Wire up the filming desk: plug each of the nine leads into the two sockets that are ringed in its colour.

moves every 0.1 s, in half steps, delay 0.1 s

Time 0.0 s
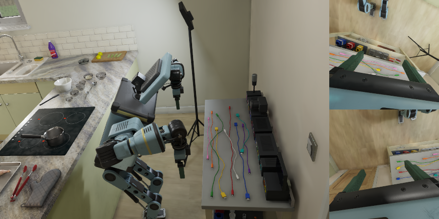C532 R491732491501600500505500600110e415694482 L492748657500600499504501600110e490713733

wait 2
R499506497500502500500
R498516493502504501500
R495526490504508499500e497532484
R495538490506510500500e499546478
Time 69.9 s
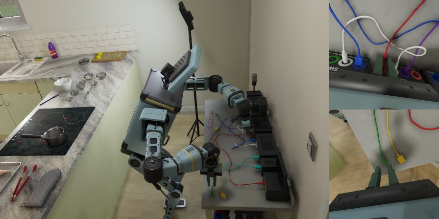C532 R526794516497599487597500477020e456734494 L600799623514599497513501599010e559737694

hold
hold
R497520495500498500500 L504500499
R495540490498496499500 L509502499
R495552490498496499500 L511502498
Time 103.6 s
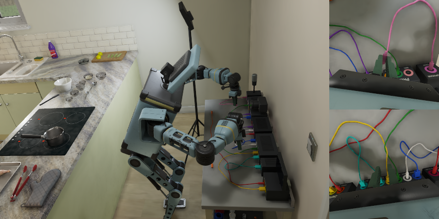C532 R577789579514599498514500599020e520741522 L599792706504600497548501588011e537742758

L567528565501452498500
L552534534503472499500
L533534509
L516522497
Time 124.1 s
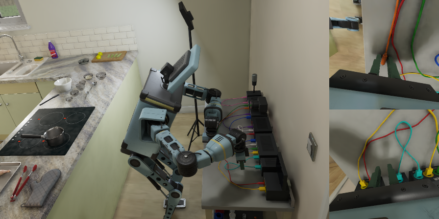C532 R572789539514599498514500599020e496739503 L537808596497599486598500479019e553755680

hold
hold
hold
hold
L500480500
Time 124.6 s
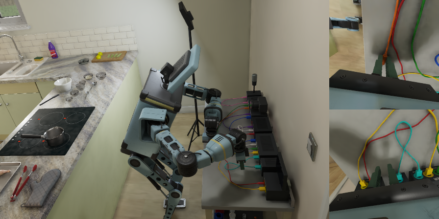C532 R572789539514599498514500599020e496739503 L537808596497599486598500479011e553755680

L502458501500498500500
L513432500500486500500
L528420499502474501500
L560440497502464501500
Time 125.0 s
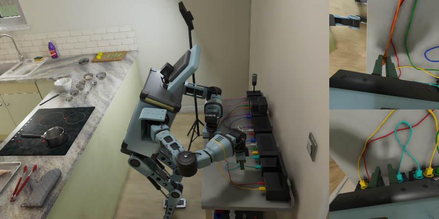C532 R572789539514599498514500599020e496739503 L539797596498599486599500486011e554752680

L593474500500456500500e508476509
L610494518500446500500e509486524
L611500540500438500500e509494535
L604502562499434497500e511498554
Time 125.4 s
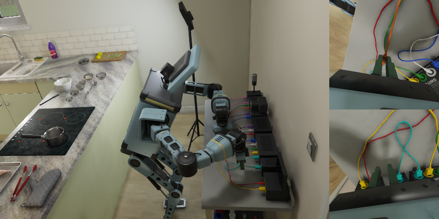C532 R572789539514599499514500599020e496739503 L559791599502599486598501522011e556746682

L593502580501432498500e511500567
R500500500 L581500593500430500500e509500573
L572500600500430500500
L564500604501432498500
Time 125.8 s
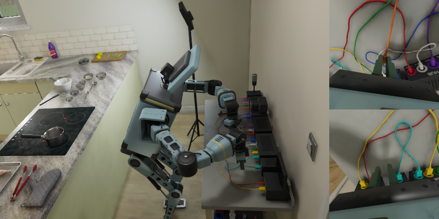C532 R572789539514599499514500599020e496739503 L578792616509599489574501568011e558746696

L561500607503434499500
L561500607502440501500
L560504605500446500500e490498566
L562516591500456500500e491498552
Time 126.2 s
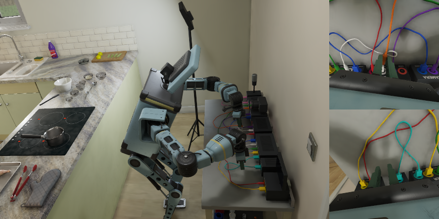C532 R572789539514599499514500599020e496739503 L592792639512599495534501594011e558747712

L559530568500466500500
L545538536502480501500
L530532510
L515520499501500498500
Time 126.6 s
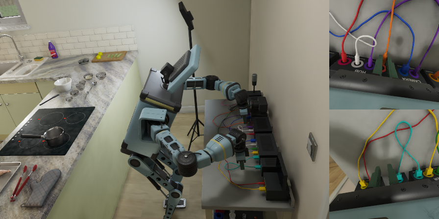C532 R572789539514599498514500599020e496739503 L604798652513599498513501599011e556748720

hold
hold
hold
L501500498
hold
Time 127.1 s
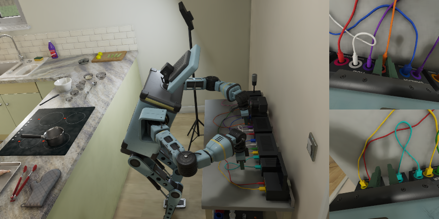C532 R572789539514599498514500599020e496739503 L605800652514599498513501599011e556749719

hold
L504500499
L511500499
L513500498
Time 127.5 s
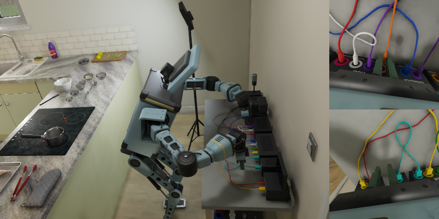C532 R572789539514599498514500599020e496739503 L605800651514599498513500599011e556749718

L511500498
L511500498
L511500499
L513500498
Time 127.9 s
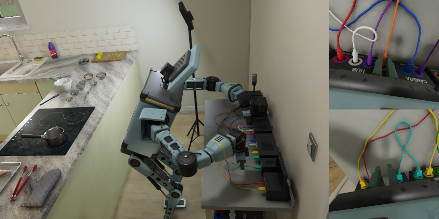C532 R572789539514599498514500599020e496739503 L608800651513599498513500599011e556749716

L520500498
L525500496
L527502494497500495500
L527502494
